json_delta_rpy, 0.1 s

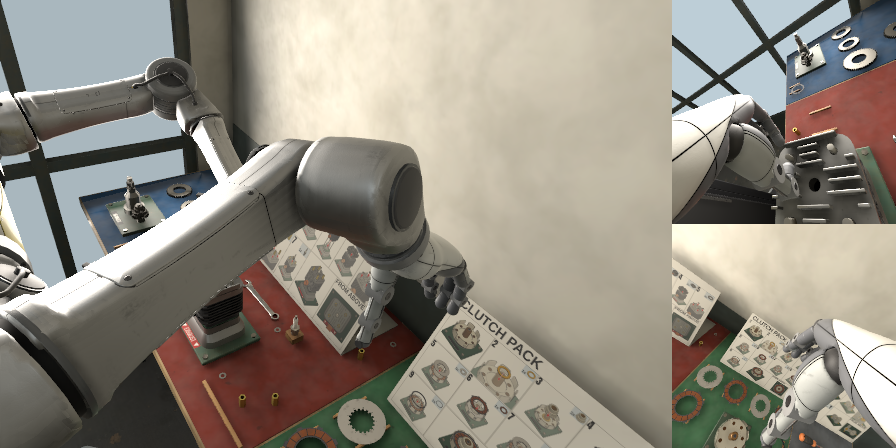R 474 -512 1373, 0 0 -100, 100 0 0, 104, tips 9 -10 133, 25 112 135, 7 113 135, -11 113 131. L 429 44 1030, -1 2 -100, 35 -94 -3, 14, tips 16 -30 122, 17 -74 123, 7 -47 80, -11 -44 71. Base. Camera 155 -748 1757, 53 62 -58, 80 -59 11

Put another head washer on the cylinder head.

{"left": {"position": {"x": -1.8, "y": -13.0, "z": 6.6}, "rotation": {"roll": 0.0, "pitch": 0.0, "yaw": -3.5}, "grip": 0.13, "thumb": {"thumb_x": -0.4, "thumb_y": -1.6, "thumb_z": -0.1}, "index": {"index_x": 0.1, "index_y": 1.1, "index_z": -0.2}}}
